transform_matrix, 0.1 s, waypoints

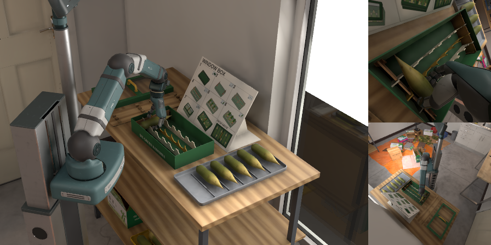R 137 559 911, -53 14 -83, 63 -59 -50, 48, tips 16 16 125, 24 78 125, 7 78 126. Base. Camera 772 -1388 2199, -20 82 -54, 97 24 0
matrix: 0.561 0.634 -0.532 0.137 0.798 -0.586 0.142 0.559 -0.222 -0.504 -0.835 0.911; gripper: 0.048; thumb: 0.016 0.016 0.125; index: 0.024 0.078 0.125; middle: 0.007 0.078 0.126
base: 0.000 0.000 0.000

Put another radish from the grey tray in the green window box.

matrix: 0.563 0.634 -0.530 0.141 0.796 -0.589 0.141 0.556 -0.222 -0.501 -0.836 0.924; thumb: 0.015 0.016 0.125
